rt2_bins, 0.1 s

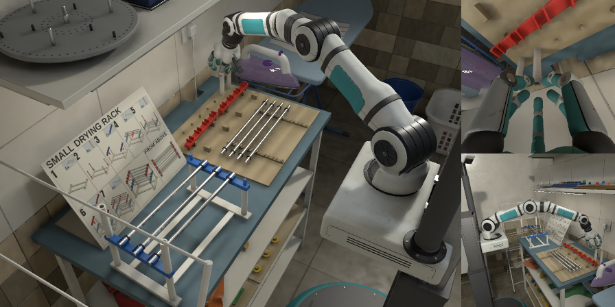R 801 -380 1000, 38 -22 -90, 93 13 36, 33, tips 0 -24 146, 23 -7 146, 15 20 147, -14 20 146, -23 -7 146. Base. Camera -2 918 1921, 38 -64 -67, -86 -51 0

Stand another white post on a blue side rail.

0 129 128 119 128 128 128 203 128 128 128 128 128 128 128 128 128 128 128 128 128 128 128 128 128 128
